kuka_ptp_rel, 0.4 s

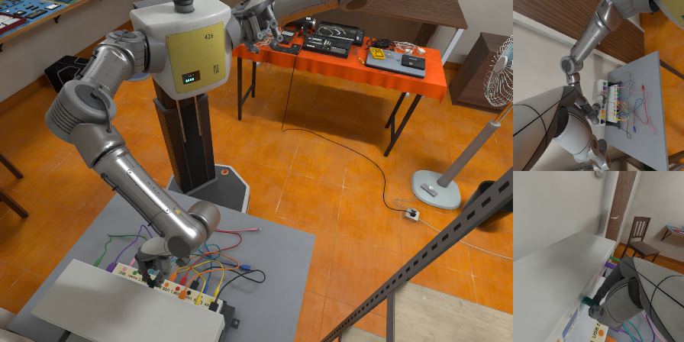R joints 94 53 -121 67 -89 89 -5, 651 -462 177, 26 -32 -91, -76 -65 2, 0, tips 17 39 134, 17 61 135, 7 48 68, -11 46 60. L joints 100 62 -41 134 105 -73 -3, 444 33 567, 50 0 -86, 13 99 8, 16, tips 16 -28 122, 17 -74 124, 7 -47 80, -11 -44 71. Torso joints 770. Base. Camera 998 -435 923, -50 42 -76, 60 80 4

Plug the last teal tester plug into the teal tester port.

R: PTP_REL {A1 0.19, A2 0.07, A3 0.04, A4 0.66, A5 0.01, A6 0.18, A7 0.53}
R: GRIP(0.3)
R: SET_thumb({thumb_x -5.0, thumb_y -0.3, thumb_z 0.1})
R: SET_index({index_x 0.7, index_y -1.2, index_z -0.2})
L: PTP_REL {A1 -0.03, A2 0.05, A3 0.03, A4 0.01, A5 0.03, A6 0.01, A7 -0.04}
L: GRIP(16.6)
